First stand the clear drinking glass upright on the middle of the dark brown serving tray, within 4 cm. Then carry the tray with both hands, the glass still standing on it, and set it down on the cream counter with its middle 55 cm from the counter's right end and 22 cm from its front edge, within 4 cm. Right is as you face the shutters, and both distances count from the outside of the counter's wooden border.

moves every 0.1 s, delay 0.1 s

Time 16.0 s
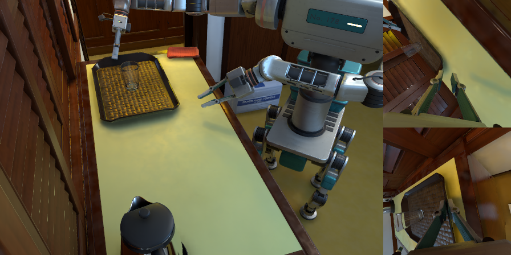C542 R414701594486574434474562574006e506660646 L513692499415553502537561430024e646656464

R520501481501490500500
R517501483500491500500
R514501486500492500500
R511501489500494500500
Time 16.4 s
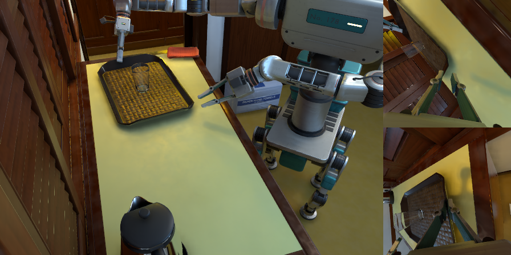C542 R420701588493574433467561572006e507661646 L513692499415553502537561430024e646656464

R508501493
hold
hold
hold
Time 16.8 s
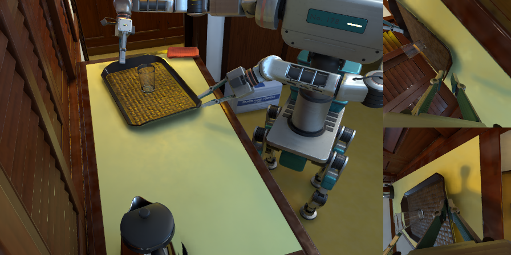C542 R422701586495574433464561570006e507661647 L513692499415553502537561430024e646656464

hold
Le500494499
Le499486498
L499500500e498480498
L495504499e495485502
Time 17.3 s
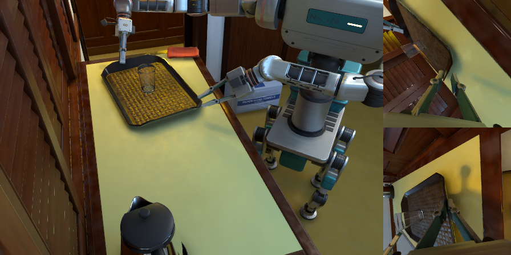C542 R422701586495574433464562570006e507661647 L513692499415553502536561430024e646653464

L489508498500501500500e492494507
L482512497e489503512
L478515497500502501500e486508515
L476515498
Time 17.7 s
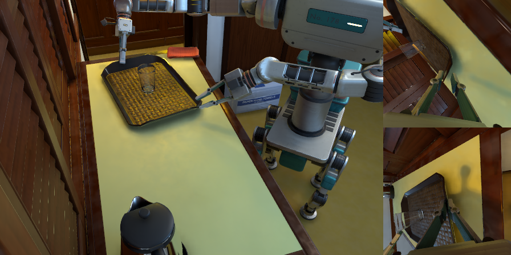C542 R422701586495574433464562570006e507661647 L509695498415553503536561430024e642652467

L477515499
L480513500
L483511501
L488507500
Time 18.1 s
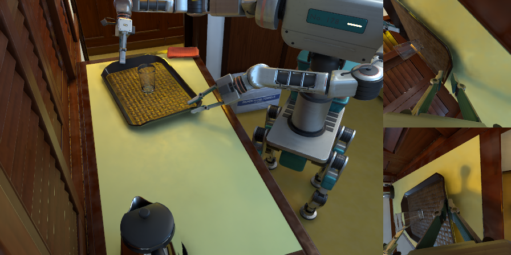C542 R422701586495574433464562570006e507662647 L502700498415552504535562429024e637655473

hold
hold
hold
L500500499500500500476
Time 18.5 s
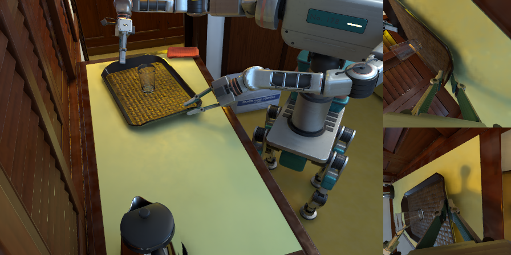C542 R422701586495574433464562570006e507662647 L500701498415552504534562429024e636655475

hold
hold
hold
hold
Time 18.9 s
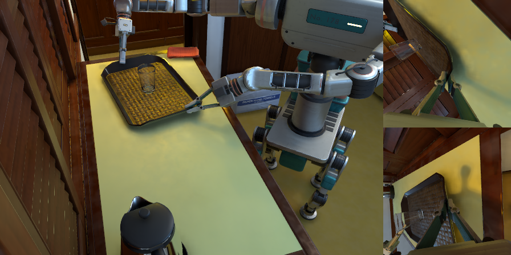C542 R422701586495574433464562570006e507662647 L500701498415552504534562429006e636655475

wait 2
R500497500 L499496500
R500491499 L500491500
R500484499 L500484500
R501476497 L501477498
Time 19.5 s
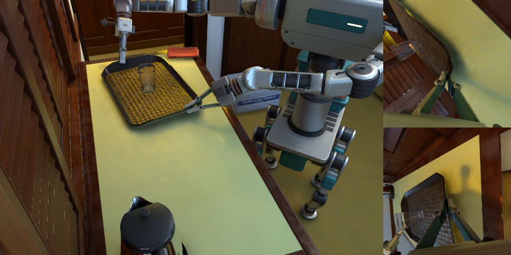C542 R422700586496574433465562570006e507661647 L500700498415553505534561429006e636654474

R505473493 L505474494
R509473487 L509473488
R515477479 L515478480
R521483472 L520484472
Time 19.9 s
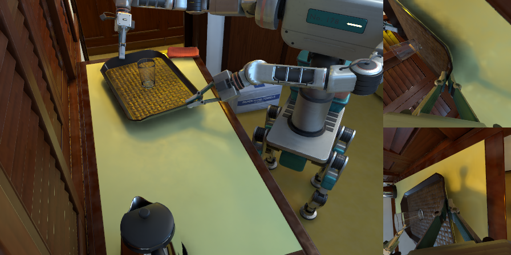C542 R424691582496574433464561571006e507659647 L502691495415553504534561429006e639648470

R526490466 L525491466
R528495463 L526496463
R529497462499498500500 L528497461
R529498462 L528498461
